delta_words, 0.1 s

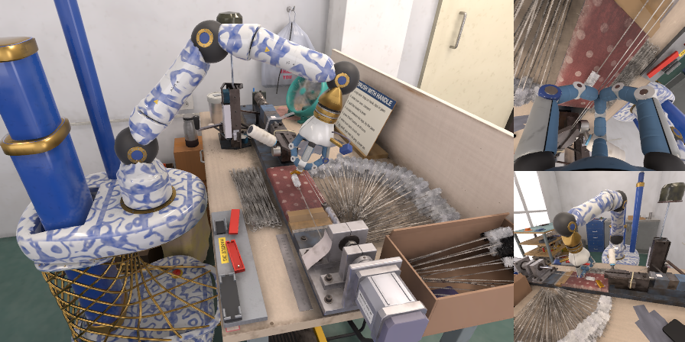R 111 436 726, -33 94 -2, -93 -33 -19, 2, tips 0 -11 131, 6 5 132, -6 5 133. Camera 1294, -1 52 85, 100 1 0

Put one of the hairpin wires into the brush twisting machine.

R right 0 tipaway 0 close 2t500499500i500499499m500498498
